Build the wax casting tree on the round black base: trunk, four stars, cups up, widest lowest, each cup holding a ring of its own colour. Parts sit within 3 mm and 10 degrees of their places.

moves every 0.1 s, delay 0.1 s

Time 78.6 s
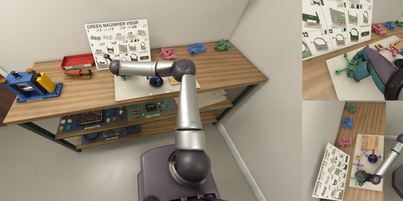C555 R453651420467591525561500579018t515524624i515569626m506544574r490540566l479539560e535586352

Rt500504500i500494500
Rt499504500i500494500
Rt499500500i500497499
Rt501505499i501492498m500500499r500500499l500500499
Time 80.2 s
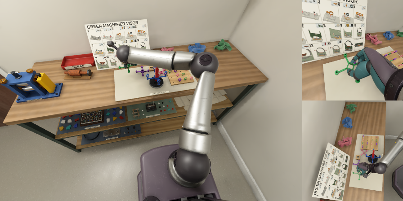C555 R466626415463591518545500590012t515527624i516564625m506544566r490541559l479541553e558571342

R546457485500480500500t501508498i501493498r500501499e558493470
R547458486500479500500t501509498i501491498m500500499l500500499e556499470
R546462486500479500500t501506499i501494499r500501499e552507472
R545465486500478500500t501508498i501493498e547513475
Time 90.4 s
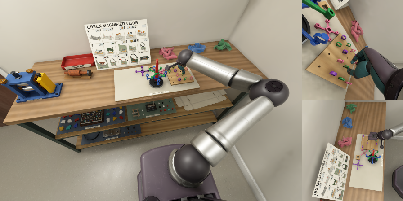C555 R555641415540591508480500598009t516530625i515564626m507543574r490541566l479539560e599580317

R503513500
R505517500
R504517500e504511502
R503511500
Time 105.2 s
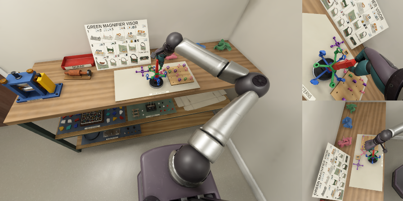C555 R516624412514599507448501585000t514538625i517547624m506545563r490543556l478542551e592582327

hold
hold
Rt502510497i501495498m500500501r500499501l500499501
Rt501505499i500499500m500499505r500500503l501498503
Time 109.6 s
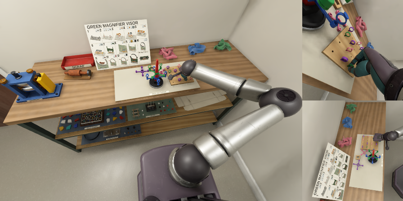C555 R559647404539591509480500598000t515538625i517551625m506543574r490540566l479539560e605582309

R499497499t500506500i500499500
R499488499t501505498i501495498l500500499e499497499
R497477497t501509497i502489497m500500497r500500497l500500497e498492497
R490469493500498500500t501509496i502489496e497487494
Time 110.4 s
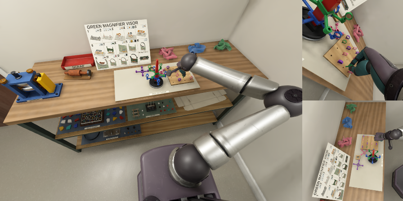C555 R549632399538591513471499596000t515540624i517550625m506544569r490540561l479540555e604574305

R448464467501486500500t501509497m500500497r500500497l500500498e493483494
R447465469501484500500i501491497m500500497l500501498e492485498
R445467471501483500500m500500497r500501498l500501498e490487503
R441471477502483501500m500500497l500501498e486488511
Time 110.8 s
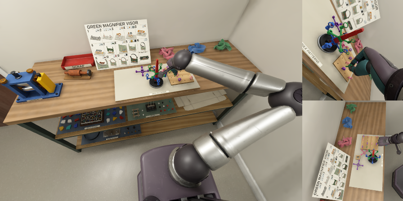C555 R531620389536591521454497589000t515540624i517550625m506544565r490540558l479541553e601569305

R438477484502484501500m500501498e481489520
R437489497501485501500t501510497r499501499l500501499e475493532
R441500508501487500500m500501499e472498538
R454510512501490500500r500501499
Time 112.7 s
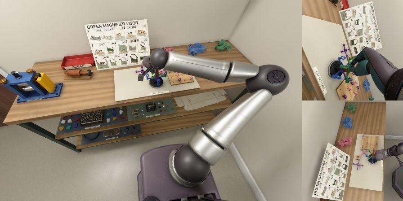C555 R502619390528591531434494575000t514539624i517549625m506545563r490543556l478542551e589567320

R501504500495500503500
R501505500495500503500
R501504500
R500504499498500502500
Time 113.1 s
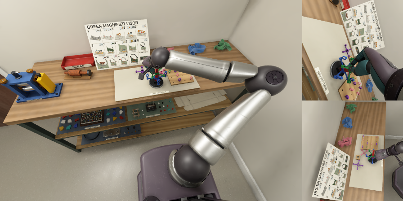C555 R502621390525593526434497575000t514539624i517549625m506545563r490543556l478542551e590569321

R500503499
R500503499
R500503499
R500503499
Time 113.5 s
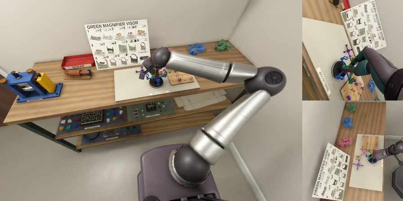C555 R502622390524594525434497575000t514539624i517549625m506545563r490543556l478542551e590570321

R500504499
R500504499
R499503499
R499502499
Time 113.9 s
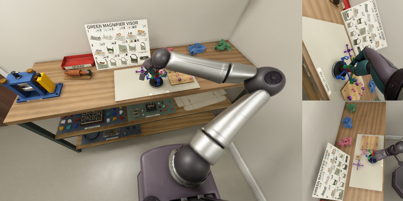C555 R502624390524594525434497575000t514539624i517549625m506545563r490543556l478542551e590570321

hold
hold
R500500499
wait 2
Rt501505498i500498499m500499505r500499502l501498503
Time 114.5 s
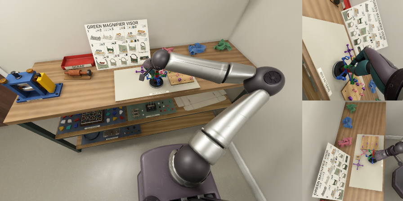C555 R502624390524594525434497575000t514539624i517549625m506545563r490543556l478542551e590570321

Rt501500500i500502501m500498507r500498506l500499504
Rt501488500i498514501m500498508r500499504l501498506
Rt501490500i499512500m500500506l500499503
Ri499511500m500501504r500500502l500500503
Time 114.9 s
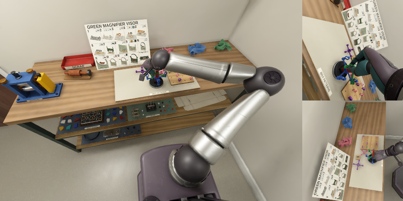C555 R502624390524594525434497575001t515534624i516557626m506543571r490541561l479540556e590570321

Rl500500502
Rm500500501r500500502
Rr500500502
R500494499r500500502l501500501e500501501
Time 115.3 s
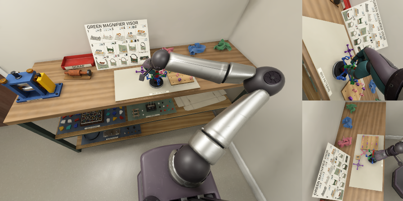C555 R502624390524594525434497575009t515529624i516564626m506544574r490541563l478540558e590570321

R499485497r500500502e499499500
R499477495
R501473493500501500500r500499501
R510478487499503502500r500499501
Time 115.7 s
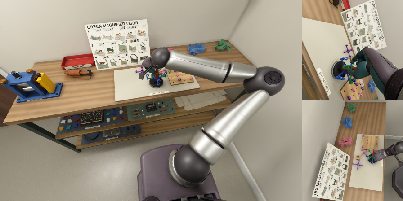C555 R501620389524594525434497575010t515529624i516564626m506544574r490541565l479540559e590569320

R523490477497507505500
R536503477495510509500e531512470
R545512489494513511500l500499500e534520471
R545516509493515512500e528526482
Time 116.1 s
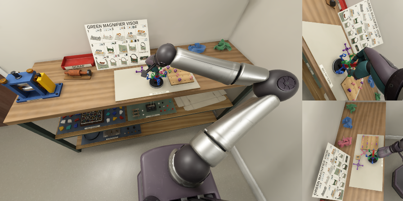C555 R509617383520596520441495580010t515529624i516564626m506544574r490540566l479540559e599571311

R540516528492516512500e518524494
R533514542492516512500e508523507
R529514551493515512500e501522516
R526513556494514511500e497523522
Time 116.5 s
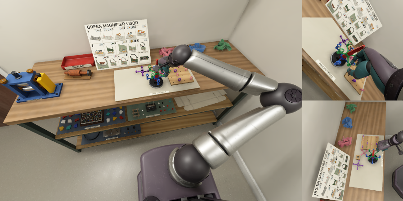C555 R522622392508599509457496590010t515529624i516564626m506544574r490540566l479539559e603579312

R526513558494513510500e493522525
R524514557495512510500e491522526
R523517554495512510500e490523526
R519522546496511508500
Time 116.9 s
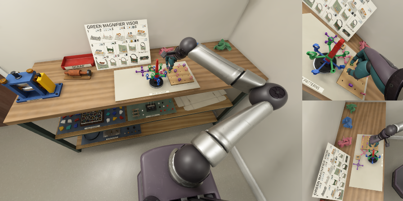C555 R530627411496600501472498596010t515529624i516564626m506544574r490540566l479539559e601587320

R514527533497507505500
R508529520499504502500
R504528509
R501520503e501512503
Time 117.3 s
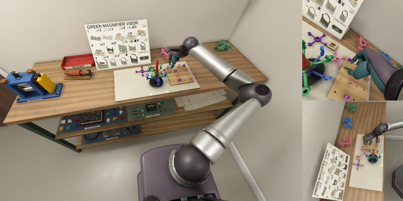C555 R535636422490599497480501598010t515529624i516564626m506544574r490540566l479539559e599593324

R500512499
hold
hold
hold
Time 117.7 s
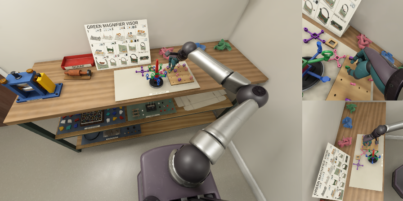C555 R535641423490599498480500598010t515529624i516564626m506544574r490540566l479539559e599595325

hold
hold
R499499499
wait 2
R499506499
R498513499500499500500
R498518499
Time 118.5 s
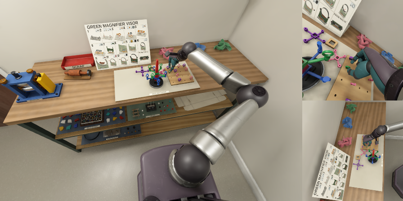C555 R535642423490599498480500598010t515529624i516564626m506544574r490540566l479539559e599595325

R498518499500498500500
R499512499
hold
hold
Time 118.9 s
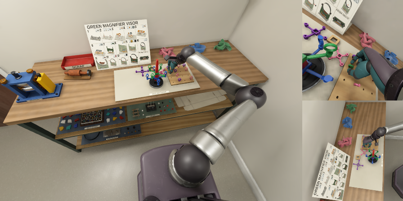C555 R534647423490599498478500598010t515529624i516564626m506544574r490540566l479539559e599597325

Rt499504500i500494500
hold
Rt500504500i501493499
Rt500504500i501493499
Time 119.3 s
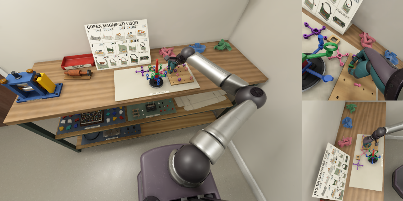C555 R534647423490599498479500598003t515533624i516558626m506544574r490540566l479539559e599597325

Rt500504500
Rt500504500i500496500
Rt500504500i500496500
Rt500504500
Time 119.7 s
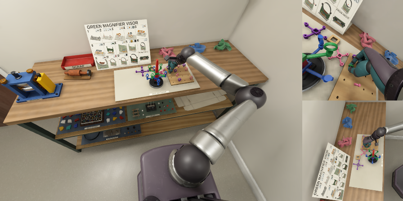C555 R534647423490599498479500598000t515538624i516553626m506544574r490540566l479539559e599597325

R500498499t500504500
R499490499t500505500
R498480496t500504498i501494498e500494498
R494468488501500500500t501508497i502490497m500500497r500500497l500501498e501488495
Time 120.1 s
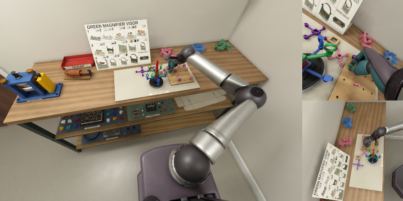C555 R534645423490599498479500598000t515540625i517552626m506544574r490540566l479539559e599596325

R490460478l501500497
R486454469502501500500t501508497i501491497m500500497r500500497l501501497
R484450464m500500497r500500497l501501497e504470482
R482450461502501500500t501509497i501491497m500500497r500500497
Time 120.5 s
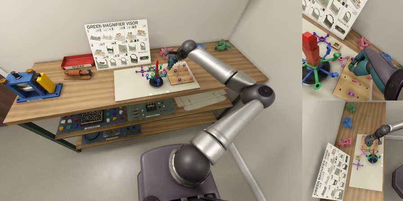C555 R530630414490599500479498598000t515539624i517549625m506544570r490540562l479540556e601588320

R481453459502500500500m500500497r500500497l500500498
R480464456502500500500m500500497r500500497l500500498e503474479
R479477455502500500500m500500497l500500498e504480480
R483494462m500500497r500501498l500501498
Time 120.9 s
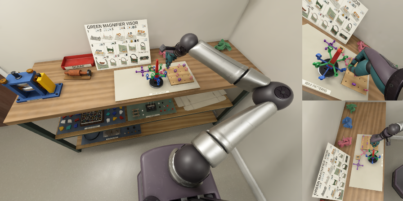C555 R523617400490599503480495598000t515539624i517549625m506544566r490540559l479540553e602579313

R488506474m500500497
R494508486m500501498r499501498l500501499
R497506494r499501499l500501499
Rm500501499
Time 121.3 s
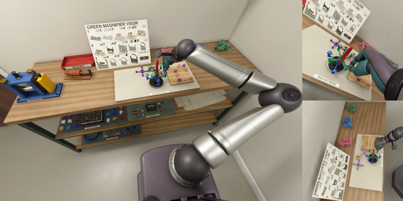C555 R520619394490599503480495598000t515539624i517549625m506544563r490541557l478541551e603578310

Rr500502499
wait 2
R500501500499500500500
R499503500498500499500
R499505500497500498500
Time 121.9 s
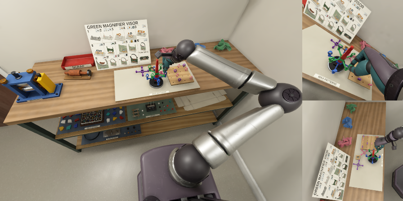C555 R520619394490599502480496598000t515539624i517549625m506545563r490543556l478542551e603578311

R499505500497500498500
R500505500
R500504500
R500503499
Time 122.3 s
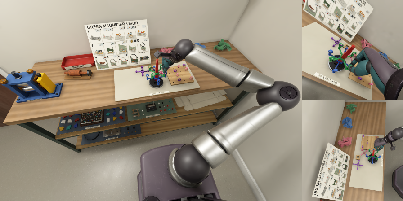C555 R520621394492600499480499598000t515539624i517549625m506545563r490543556l478542551e602577312

R499503499
R499503499
R499504499
R500504499
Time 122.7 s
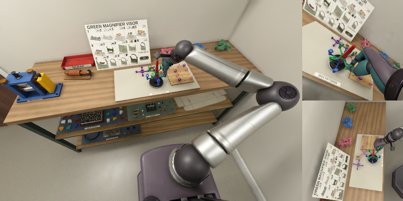C555 R520623394492600499480499598000t515539624i517549625m506545563r490543556l478542551e602578312

R500503498
R500503498
hold
R500502499
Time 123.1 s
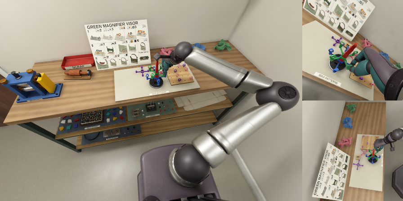C555 R520624394492600499480499598000t515539624i517549625m506545563r490543556l478542551e602578312

Re500504502
hold
hold
hold
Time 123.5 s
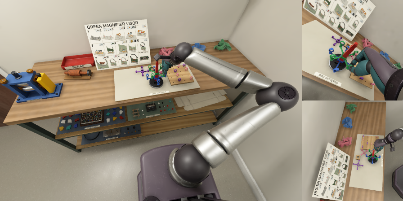C555 R520624394492600499480499598000t515539624i517549625m506545563r490543556l478542551e602579313

hold
hold
Rt501508498i501496498m500500502r500500501l500499501
Rt501503500i500500499m500499506r500498504l501499504
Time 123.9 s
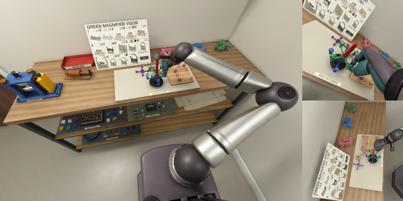C555 R520624394492600499480499598000t515540624i517550625m506545563r490543556l478542551e602579313

Rt500496500i499506500m500498507r500499503l500499503
Rt500487500i498513500m500499507r500498506l501498505
Rt500490500m500500502l500499504
Rm500500502r500500504l500500503
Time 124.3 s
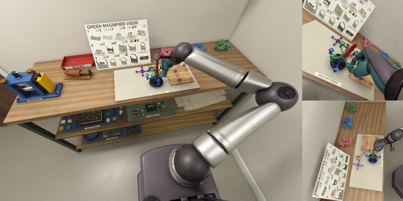C555 R520624394492600499480499598006t515531624i516561625m506543571r490540562l479539557e602579313

Rm500500502r500500502l500500502
Rr500500502
R500498499m500500502
R500491499r500500502l501500501
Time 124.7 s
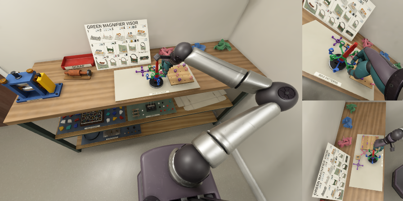C555 R520624394492600499480499598009t515529624i515564625m506543573r490541565l478539559e602579313

R500481499
R500470499
R500464499e494489499
R495460504499498501500e491491506
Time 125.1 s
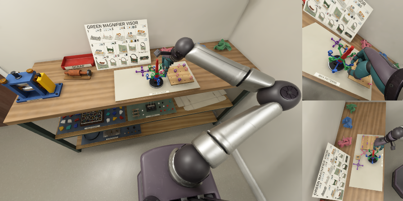C555 R520616394492600499480499598009t515529624i515564625m506543574r490541566l479539559e601575312

R489459510499497502500t500496500i500504500e487493513
R479458520498494503500t500494500i500506500e479495525
R471460529498491504500
R463467537498488506500
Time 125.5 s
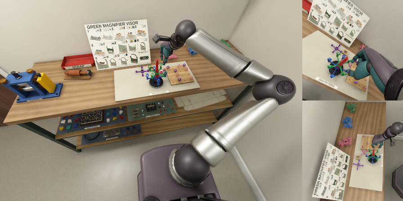C555 R514602400489599497474500597017t515524624i515569625m506543574r490541566l479539559e594573319

R458478542497486508500e460512548
R455491545497485509500e456520551
R454501546496484509500e451525551
R456516544497484508500e454530544
